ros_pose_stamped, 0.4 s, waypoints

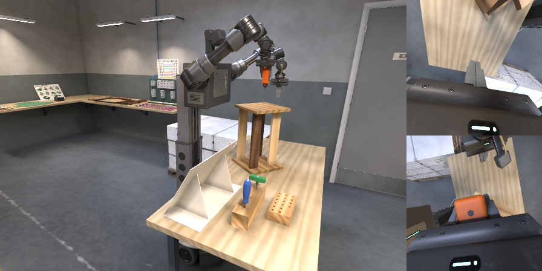R 382 147 575, 2 45 -89, 100 -2 1, 42. L 440 303 430, 0 0 -100, -100 0 0, 0. Base. Camera 745 -1358 636, -46 84 -30, 88 48 1
right_pose: {position: {x: 0.3822, y: 0.1467, z: 0.5753}, orientation: {x: -0.693, y: -0.684, z: -0.169, w: 0.157}}
right_gripper: {position: 0.0418}
left_pose: {position: {x: 0.4396, y: 0.3032, z: 0.4303}, orientation: {x: -0.708, y: 0.706, z: 0.000, w: 0.002}}
left_gripper: {position: 0.0000}
base: {forward: 0.0000, left: 0.0000, turn_left: 0.000}

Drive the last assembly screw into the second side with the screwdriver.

right_pose: {position: {x: 0.3847, y: 0.1486, z: 0.5570}, orientation: {x: -0.700, y: -0.678, z: -0.161, w: 0.158}}
right_gripper: {position: 0.0318}
left_pose: {position: {x: 0.4417, y: 0.3044, z: 0.4296}, orientation: {x: -0.708, y: 0.706, z: 0.001, w: 0.001}}
left_gripper: {position: 0.0050}
